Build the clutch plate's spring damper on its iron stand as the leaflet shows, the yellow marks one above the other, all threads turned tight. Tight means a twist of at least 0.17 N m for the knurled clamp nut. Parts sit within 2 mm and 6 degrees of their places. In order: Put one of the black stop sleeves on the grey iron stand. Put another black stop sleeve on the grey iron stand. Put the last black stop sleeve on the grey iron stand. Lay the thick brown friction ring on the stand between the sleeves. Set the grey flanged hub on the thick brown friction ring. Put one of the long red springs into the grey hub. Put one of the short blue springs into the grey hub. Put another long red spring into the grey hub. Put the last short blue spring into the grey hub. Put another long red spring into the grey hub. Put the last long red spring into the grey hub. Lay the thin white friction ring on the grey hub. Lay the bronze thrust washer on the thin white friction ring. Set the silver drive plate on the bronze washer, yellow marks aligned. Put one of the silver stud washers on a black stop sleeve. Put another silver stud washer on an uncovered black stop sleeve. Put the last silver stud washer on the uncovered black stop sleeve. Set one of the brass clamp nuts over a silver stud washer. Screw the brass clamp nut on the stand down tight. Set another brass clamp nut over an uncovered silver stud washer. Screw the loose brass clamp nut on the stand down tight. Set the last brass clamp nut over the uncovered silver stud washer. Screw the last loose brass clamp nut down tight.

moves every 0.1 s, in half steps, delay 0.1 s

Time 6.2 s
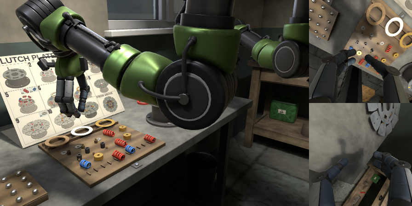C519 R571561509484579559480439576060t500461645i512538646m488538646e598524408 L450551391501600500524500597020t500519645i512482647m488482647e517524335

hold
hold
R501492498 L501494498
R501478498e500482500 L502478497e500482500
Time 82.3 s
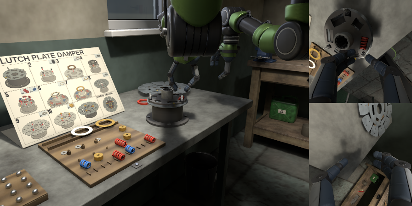C519 R570550511484579559479439576060t500461645i512538646m488538646e597512409 L522554455487599501598513488023t500520645i512480647m488480647e519505371

L400508384499450494500
L402518386501450496500
L404528387501450496500
L404536387501450496500
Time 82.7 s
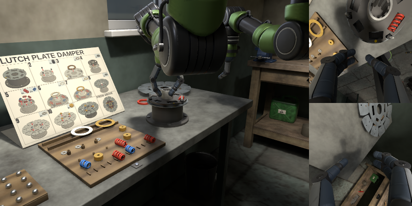C519 R570550511484579559479439576060t500461645i512538646m488538646e597512409 L507555437490600498598510515023t500520645i512480647m488480647e517510353

L404540387501450496500
L404540387501448496500
L406540387503450497500
L406542387503450497500
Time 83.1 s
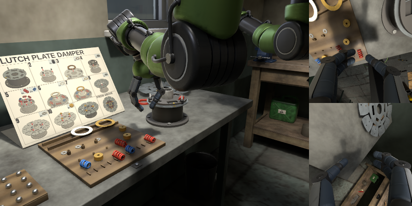C519 R570550511484579559479439576060t500461645i512538646m488538646e597512409 L491561420495600497591506542023t500520645i512480647m488480647e519512339

L405542388504450498500
L405542388503450497500
L405542388504450498500
L405542388503450500500
